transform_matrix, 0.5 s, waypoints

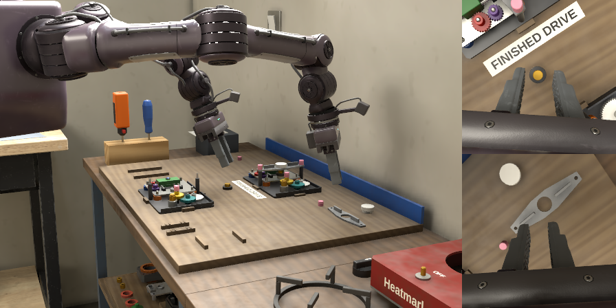R 574 -494 109, 13 -19 -97, -82 -57 0, 19. L 538 -168 95, 21 -33 -92, -85 -53 0, 30. Base. Camera -501 -1308 487, 66 71 -24, 73 -68 -1
right matrix: 0.556 -0.821 0.130 0.574 -0.799 -0.571 -0.188 -0.494 0.228 0.001 -0.974 0.109; gripper: 0.019
left matrix: 0.486 -0.848 0.212 0.538 -0.780 -0.530 -0.333 -0.168 0.395 -0.003 -0.919 0.095; gripper: 0.030
base: 0.000 0.000 0.000

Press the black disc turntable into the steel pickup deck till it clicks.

right matrix: -0.105 -0.994 -0.007 0.582 -0.993 0.106 -0.062 -0.499 0.062 0.001 -0.998 0.085; gripper: 0.016
left matrix: 0.373 -0.911 0.175 0.537 -0.825 -0.412 -0.387 -0.172 0.425 0.000 -0.905 0.079; gripper: 0.027
